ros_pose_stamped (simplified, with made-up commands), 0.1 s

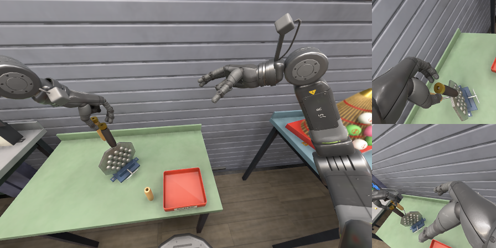R 451 -110 446, -11 85 -52, 99 13 -1, 96, tips 15 -12 123, 23 106 124, 6 106 125, -10 41 66, -21 39 60. L 463 249 330, 0 0 -100, -85 52 0, 31, tips 11 -22 124, 24 -68 125, 7 -67 125, -10 -40 57, -22 -42 51. Base. Camera 97 -7 626, 74 -8 -66, -10 -100 1
right_pose: {position: {x: 0.4514, y: -0.1096, z: 0.4456}, orientation: {x: -0.577, y: -0.652, z: -0.321, w: 0.372}}
right_gripper: {position: 0.0960}
right_thumb: {thumb_x: 0.0151, thumb_y: -0.0123, thumb_z: 0.1230}
right_index: {index_x: 0.0232, index_y: 0.1055, index_z: 0.1243}
right_middle: {middle_x: 0.0061, middle_y: 0.1063, middle_z: 0.1253}
right_ring: {ring_x: -0.0097, ring_y: 0.0405, ring_z: 0.0657}
right_little: {little_x: -0.0215, little_y: 0.0385, little_z: 0.0596}
left_pose: {position: {x: 0.4629, y: 0.2485, z: 0.3296}, orientation: {x: -0.487, y: 0.873, z: 0.001, w: 0.001}}
left_gripper: {position: 0.0307}
left_thumb: {thumb_x: 0.0107, thumb_y: -0.0219, thumb_z: 0.1243}
left_index: {index_x: 0.0239, index_y: -0.0681, index_z: 0.1252}
left_middle: {middle_x: 0.0066, middle_y: -0.0670, middle_z: 0.1246}
left_ring: {ring_x: -0.0098, ring_y: -0.0404, ring_z: 0.0566}
left_little: {little_x: -0.0217, little_y: -0.0416, little_z: 0.0510}
base: {forward: 0.0000, left: 0.0000, turn_left: 0.000}

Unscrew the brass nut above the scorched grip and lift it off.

right_pose: {position: {x: 0.4515, y: -0.1099, z: 0.4456}, orientation: {x: -0.577, y: -0.652, z: -0.322, w: 0.373}}
right_thumb: {thumb_x: 0.0149, thumb_y: -0.0120, thumb_z: 0.1231}
right_index: {index_x: 0.0231, index_y: 0.1056, index_z: 0.1242}
right_middle: {middle_x: 0.0062, middle_y: 0.1063, middle_z: 0.1253}
right_ring: {ring_x: -0.0098, ring_y: 0.0407, ring_z: 0.0657}
right_little: {little_x: -0.0207, little_y: 0.0388, little_z: 0.0592}
left_pose: {position: {x: 0.4582, y: 0.2357, z: 0.3295}, orientation: {x: -0.487, y: 0.873, z: 0.002, w: 0.000}}
left_gripper: {position: 0.0311}
left_thumb: {thumb_x: 0.0160, thumb_y: -0.0214, thumb_z: 0.1249}
left_index: {index_x: 0.0238, index_y: -0.0681, index_z: 0.1252}
left_middle: {middle_x: 0.0065, middle_y: -0.0662, middle_z: 0.1246}
left_ring: {ring_x: -0.0099, ring_y: -0.0404, ring_z: 0.0565}
left_little: {little_x: -0.0209, little_y: -0.0408, little_z: 0.0516}
base: {forward: -0.0002, left: 0.0000, turn_left: 0.000}
